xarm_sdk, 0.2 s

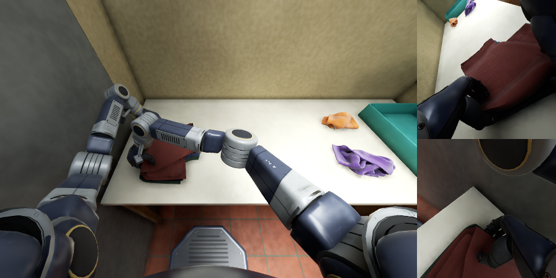R 406 271 62, 1 -21 -98, -8 97 -21, 40, tips 15 19 125, 21 74 125, 4 74 125, -13 74 121, -27 76 109. L 590 285 63, -1 16 -99, -8 98 16, 40, tips 15 -19 124, 21 -74 125, 4 -74 126, -13 -74 122, -28 -76 109. Base. Head 0 52. Camera 110 2 620, 62 0 -79, 0 -100 0
right.set_servo_cartesian([405.9, 270.5, 61.7, -168.1, -0.3, -175.1])
right.set_gripper_position(359)
right.move_thumb(14.9, 18.8, 124.8)
right.move_index(21.0, 74.2, 125.3)
right.move_middle(4.1, 74.5, 125.1)
right.move_ring(-12.6, 74.4, 121.4)
right.move_little(-27.4, 76.4, 109.1)
left.set_servo_cartesian([589.9, 285.4, 63.0, 170.6, 0.3, -175.3])
left.set_gripper_position(356)
left.move_thumb(14.9, -18.8, 124.5)
left.move_index(20.9, -74.0, 125.1)
left.move_middle(4.2, -74.0, 125.5)
left.move_ring(-12.9, -74.1, 121.5)
left.move_little(-27.9, -76.3, 109.0)
base.move(0.0, 0.0, 0.0)
head.move(0.0, 51.7)

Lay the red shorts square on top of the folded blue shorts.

right.set_servo_cartesian([405.0, 269.7, 62.9, -168.1, -0.3, -175.1])
right.set_gripper_position(356)
right.move_thumb(14.9, 18.4, 124.9)
right.move_index(21.0, 74.1, 125.3)
right.move_middle(4.1, 74.2, 125.0)
right.move_little(-27.5, 76.5, 109.1)
left.set_servo_cartesian([590.2, 285.5, 64.0, 170.5, 0.3, -175.3])
left.set_gripper_position(351)
left.move_thumb(14.9, -18.7, 124.2)
left.move_index(20.9, -74.3, 125.3)
left.move_middle(4.3, -75.0, 126.0)
left.move_ring(-12.9, -74.3, 121.5)
left.move_little(-27.7, -75.8, 109.3)
base.move(0.0, -0.2, 0.0)
